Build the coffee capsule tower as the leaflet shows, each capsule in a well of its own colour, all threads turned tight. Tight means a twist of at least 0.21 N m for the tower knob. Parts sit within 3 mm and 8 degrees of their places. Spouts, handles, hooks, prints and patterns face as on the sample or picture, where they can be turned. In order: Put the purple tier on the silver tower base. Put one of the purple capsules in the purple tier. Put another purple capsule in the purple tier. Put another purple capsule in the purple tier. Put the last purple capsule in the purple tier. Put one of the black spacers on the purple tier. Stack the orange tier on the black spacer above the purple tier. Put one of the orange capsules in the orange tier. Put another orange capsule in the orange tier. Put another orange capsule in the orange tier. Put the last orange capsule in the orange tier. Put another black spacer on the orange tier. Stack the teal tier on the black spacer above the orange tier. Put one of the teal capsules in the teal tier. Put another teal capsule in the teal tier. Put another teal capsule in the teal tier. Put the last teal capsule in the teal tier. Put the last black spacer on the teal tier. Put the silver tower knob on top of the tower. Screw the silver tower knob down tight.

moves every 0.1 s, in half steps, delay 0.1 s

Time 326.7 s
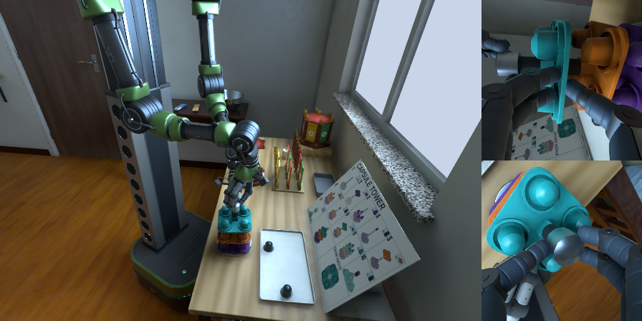C532 R497635406469591472433458439025t500481644i512523646m488523646e421573441 L496651420499514401500599514004t500510645i512491646m488488646e465575535

R496502489498632501500
R495502491498610501500
R496502493498576501500
R494502496498544501500
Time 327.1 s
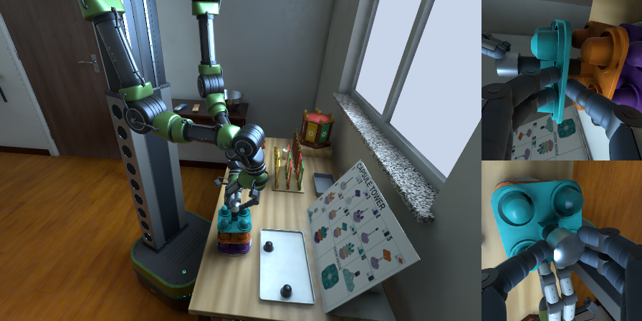C532 R497635406458591501409458501025t500481644i512523646m488523646e424572439 L496651420499514401500599514004t500510645i512491646m488488646e465575536

hold
hold
hold
hold
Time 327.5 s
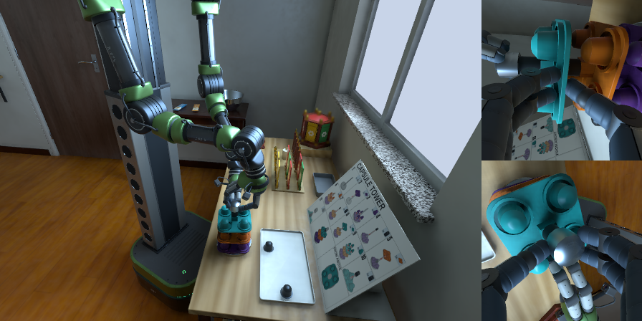C532 R497635405459591509411458519025t500481644i512523646m488523646e425572439 L496651420499514401500599514004t500510645i512491646m488488646e465575536

R496498499498502501500t500511497i500491498m500492498
R496496499500504500500t500504499i500497499m500497499
Rt500499500i500501500m500501500
R496496501501498502500t500498500i500502500m500502500
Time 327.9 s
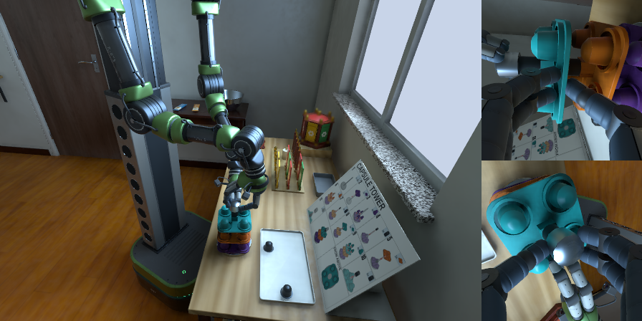C532 R497635405460591509411459520027t500480645i512523646m488524646e424572439 L496651420499514401500599514004t500510645i512491646m488488646e465575536

R496498501497478499500t500498500i500503500m500503500
R495498504499450496500t500498500i500503500m500503500
R494498508499416490500i500502500
R494496508502390487500t500499499i500499500m500499500
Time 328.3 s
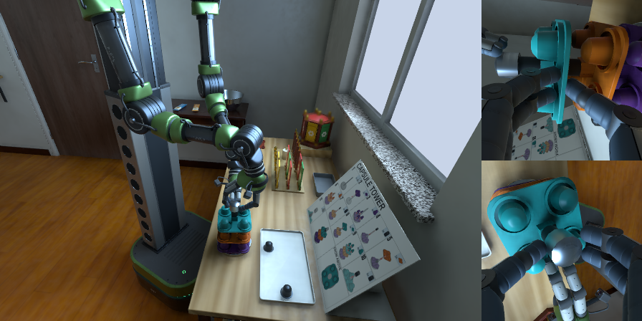C532 R496635405460592503409460506033t500477645i512526646m488527646e424573439 L496651420499514401500599514004t500510645i512491646m488488646e465575536

R494496508505376484500i500499500m500499500 Lt500490496i500506498m500509497
R494496508507368483500
R494496506511366484500 Lm500509496
R495496504515366487500t500502500
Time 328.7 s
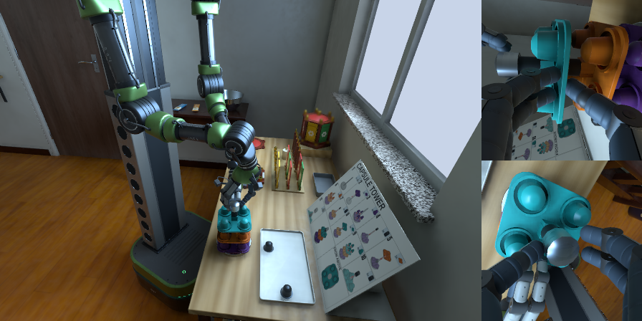C532 R496634406474595481424468444034t500475644i512526646m488526646e418574441 L495651420499514401500599514004t500510645i512490646m488488646e465575536

R494496502518366490500
R494496502516368492500t500502500
R496496501515386495500
R496496501514410498500t500503500
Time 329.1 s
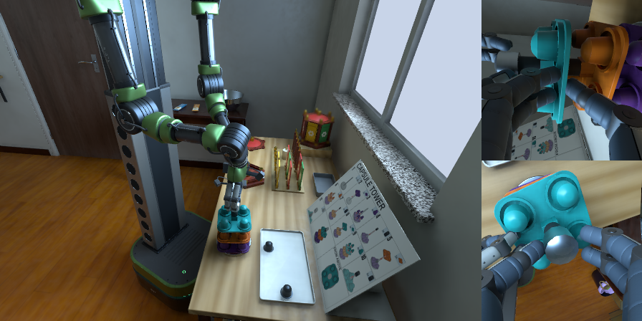C532 R495634406496597478482477404034t500476645i512526646m488526646e417574441 L496651420499514401500599514004t500510645i512491646m488488646e465575536

R498498501508444499500
R498498501504472501500
Rt500502499
hold
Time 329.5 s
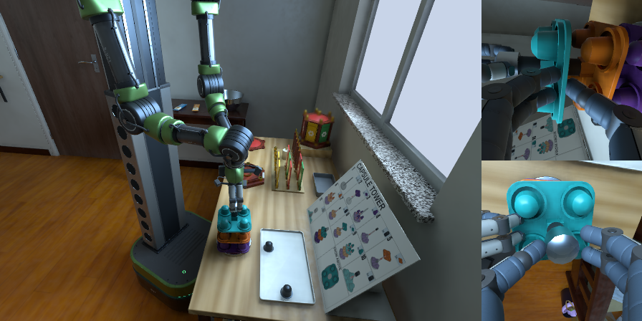C532 R495634406503598482513482402033t500477645i512526646m488526646e419573439 L496651420499514401500599514004t500510645i512491646m488488646e465575536

Rt500501499
hold
Rt500498501i500496500m500495500
Rt500498501
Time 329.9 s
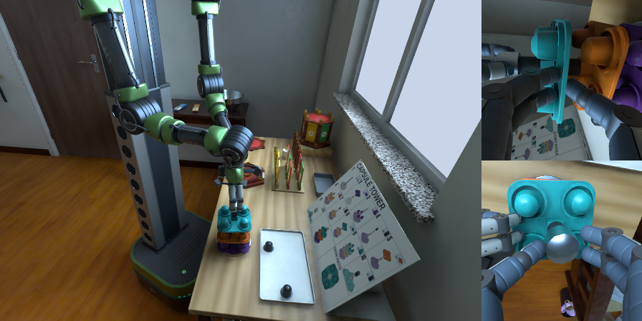C532 R495634406503598483514482403033t500476644i512526646m488526646e420573439 L496651420499514401500599514004t500510645i512491646m488488646e465575536

Rt500498501i500496500
Ri500496500m500495500
Ri500496500
Ri500496500m500496500
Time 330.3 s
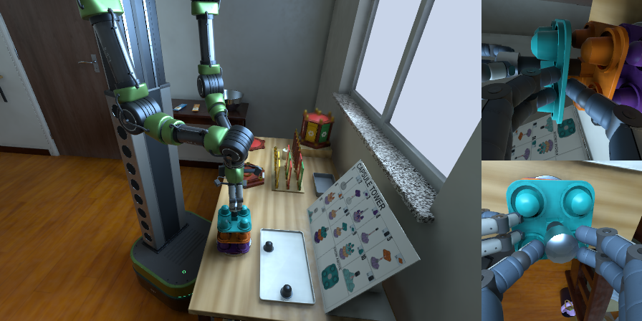C532 R495634406503598483514482403029t500474645i512521646m488520646e420573439 L496651420499514401500599514004t500510645i512491646m488488646e465575536

Ri500496500m500495500
Rt500501500i500499500m500499500
Rt500514496i500491497m500491497
Rt500526489i500481492m500481492
Rt500533483i500474488m500474488
Rt500530484
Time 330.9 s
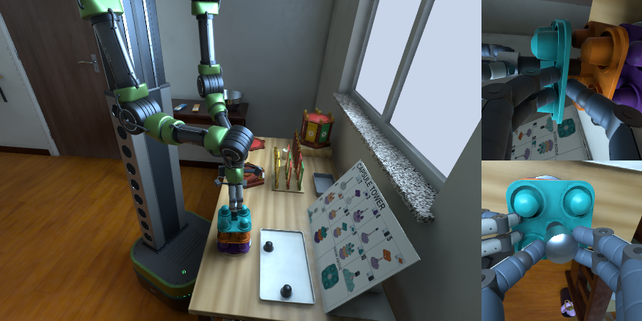C532 R495634406503598483514482403023t500478645i512518646m488517646e420573439 L496651420499514401500599514004t500510645i512491646m488488646e465575536

R500498500500508500500t500530485i500474488m500474488
R500502500500522500500
R500504500500544500500
R502508499500568500500
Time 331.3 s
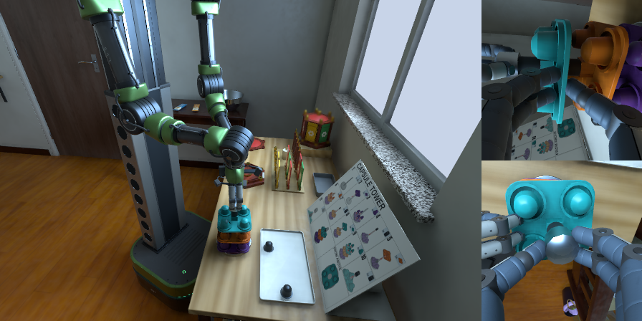C532 R495634406502598482509482402022t500479644i512517646m488517646e420573439 L496651420499514401500599514004t500510645i512491646m488488646e465575536

R502508499500586500500
R502508499500594500500
R502508499501598497500
R504508499501600497500 Lt500488495
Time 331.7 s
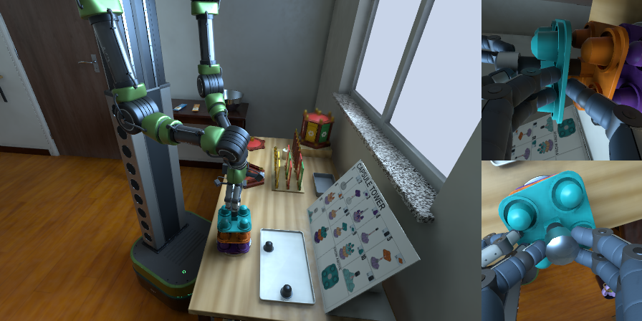C532 R495634406494598483469482407021t500479644i512517645m488517646e417574440 L496651420499514401500599514004t500510645i512491646m488488646e465575535

R503508497499600498500
R503506497499600498500
R503506497499600498500t500529486m500473487 Lt500488494i500507497
R501506497499600498500 Lt500486493i500508497m500511496
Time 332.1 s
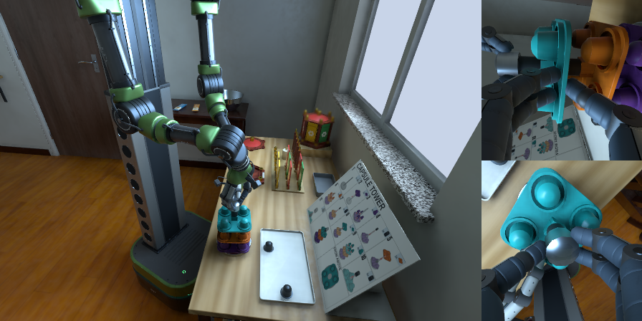C532 R496634406486598489424482437021t500479643i512517645m488518646e414574442 L496651420499514401500599514004t500510645i512491646m488488646e465575535

R501506497499600498500 Lt500485492i500509496m500512495
R501506496499600498500
R501506496499592498500
R501506497499578498500
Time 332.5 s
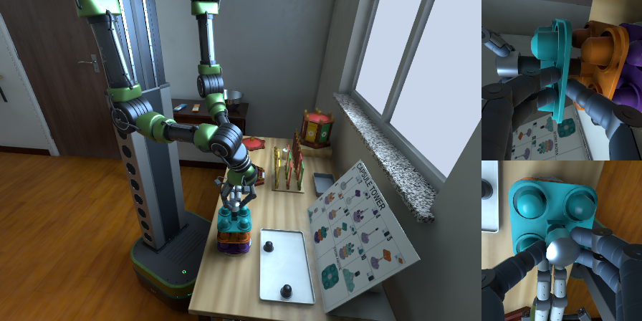C532 R496634406482598498403482487021t500480643i512516645m488518646e412575444 L496651420499514401500599514003t500510645i512491646m488488646e465575535

R501506497499556498500t500528487i500476490m500471486
hold
R500504500499516498500
hold
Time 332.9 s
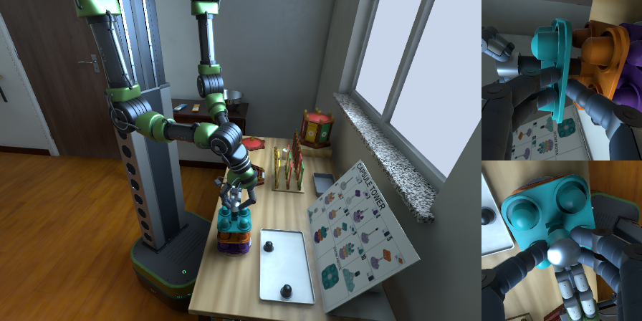C532 R496635405483598504404482520020t500481643i512516645m488519646e411575444 L496651420499514401500599514003t500510645i512491646m488489646e465575535

hold
hold
hold
L499500503500504500500
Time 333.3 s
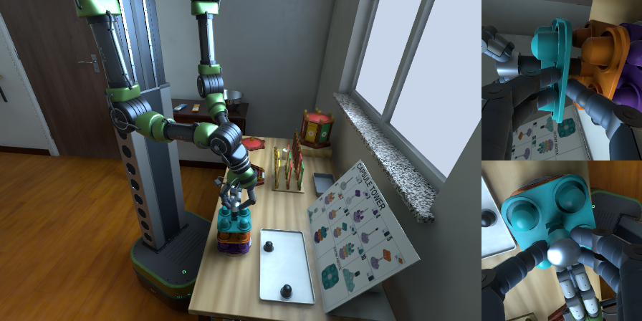C532 R496635405483598504404483523020t500480643i512516645m488519646e411575444 L496651420499514401500599514003t500510645i512491646m488489646e465575535

Rt500527487m500469485 L501500502
L501500502502506499500
L501500502
L501498502502504499500
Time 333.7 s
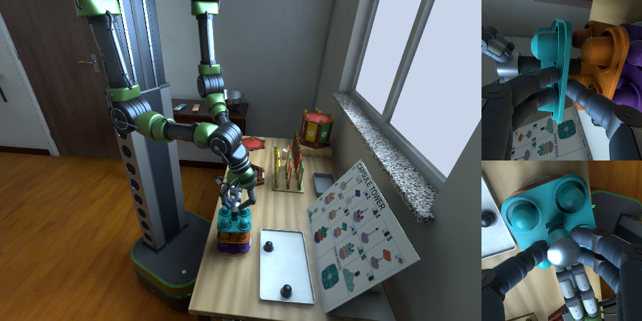C532 R496635405483598504404483523020t500480643i512516645m488519646e411575444 L496651420497514401501599514003t500510645i512491646m488488646e465575535

L501498502500504500500
hold
hold
hold
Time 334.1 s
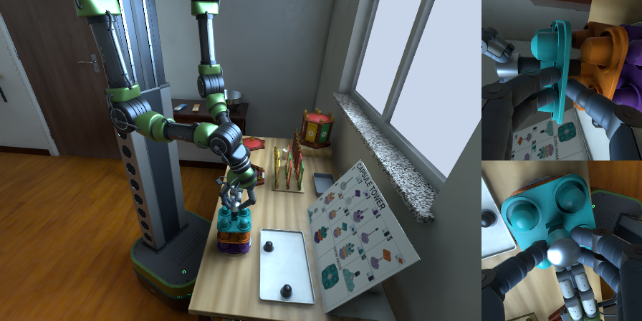C532 R496635405483598504404483523020t500480643i512516645m488519646e411575444 L496651420495514401501599514003t500510645i512491646m488488646e466575534

hold
Rt500521492i500482494m500476490 Lt500488495i500507498m500508497
Rt500507498i500494499m500491498 Lt500496498i500502499m500503499
Rt500499500i500501500m500501500 Lt500501500i500499500m500499500
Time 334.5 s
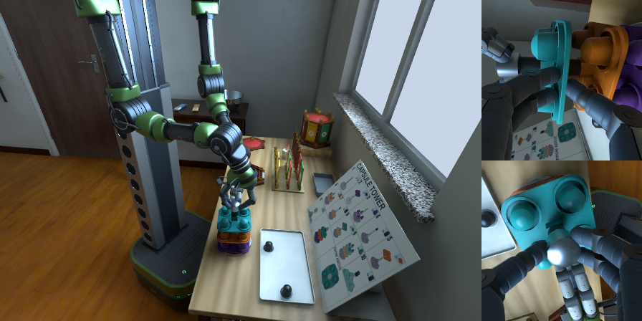C532 R496635405483598504404483523021t500480643i512516645m488519646e411575444 L496651420494514401501599514004t500510645i512491646m488488646e466575534

Rt500498500i500502500m500502500 Lt500502500i500497500m500498500
Rt500497500i500502500m500502500 Lt500503500i500496500m500497500
Rt500496500i500503500m500503500 Lt500504500i500495500m500496500
R499500503t500492501i500510500m500508499 Lt500509500i500490500m500491500
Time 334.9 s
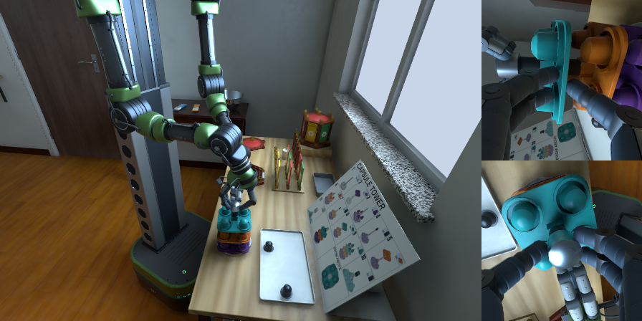C532 R496635405483599504404483523027t500478644i512520646m488523647e411575444 L496651420494514401501599514009t500513645i512488646m488486646e466575535

Rm500509499 Lt500508500m500494501
Ri500507501m500505500 Lt500506500
Rt500498501
R500498500m500499500 L499500503
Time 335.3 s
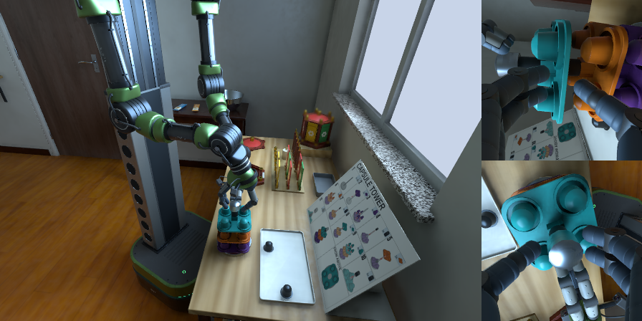C532 R496635405483599504404483524042t500471644i512529646m488531646e410575445 L496651420494514401501599514025t500521646i512480646m488479647e466575535

R498488501t500499501m500499500 L500500513
R498474501 L501500527
R499452503500494500500 L502500550
R499434503498490501500 L501500567
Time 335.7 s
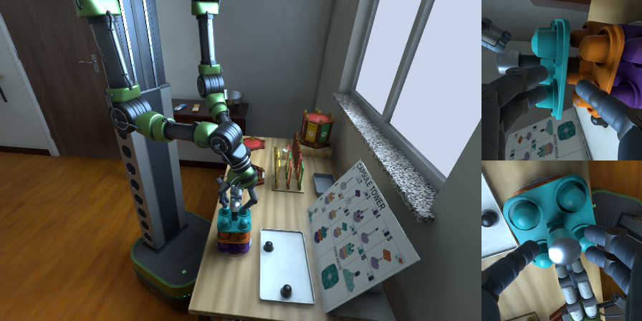C532 R496633405484599504404483523044t500469646i512530647m488530646e410575445 L496651422494514401501599514027t500522646i512479646m488479647e465575536

R499420503498484501500 L502498577
R499416503500480500500 L503498579
R499428503500482500500 L502498569
R498446501500486500500 L501498554
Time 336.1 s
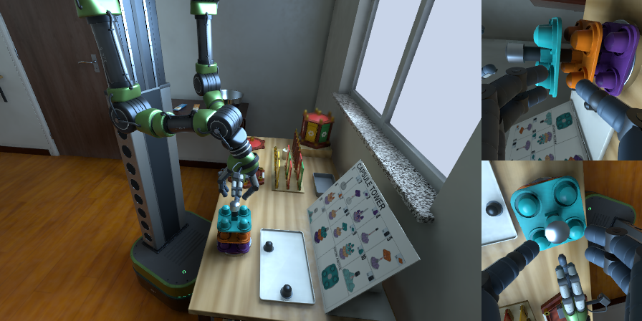C532 R496621405483599502403483515044t500469646i512530647m488530646e411575444 L497651435494514401501599514027t500522646i512479646m488479647e460575544

R498468501 L500498534
hold
hold
hold
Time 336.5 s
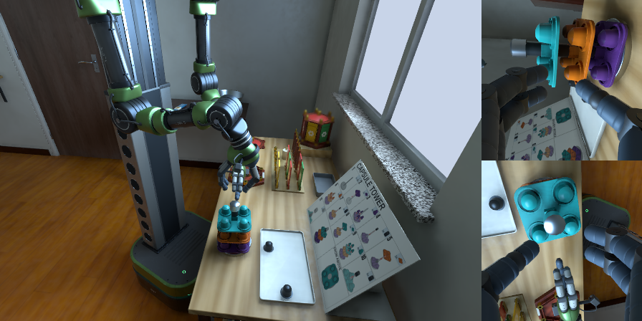C532 R496615405483599501402483510044t500469646i512530647m488530646e412575444 L497650440494514401501599514027t500522646i512479646m488479647e457575548

hold
L498500501
hold
hold
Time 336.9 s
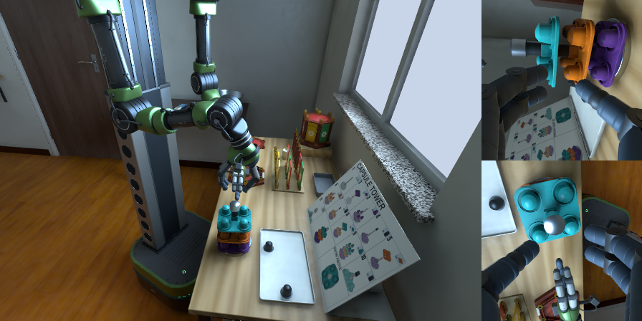C532 R496615405483599501402483510044t500469646i512530647m488530646e412575444 L497651440494514401501599514027t500522646i512479646m488479647e457575548

hold
hold
hold
hold
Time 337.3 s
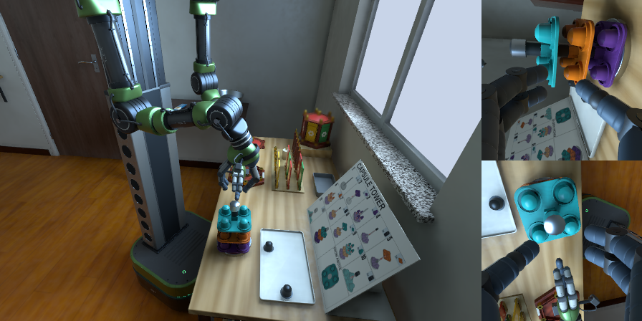C532 R496615405483599501402483510044t500469646i512530647m488530646e412575444 L497651440494514401501599514027t500522646i512479646m488479647e457575548

done
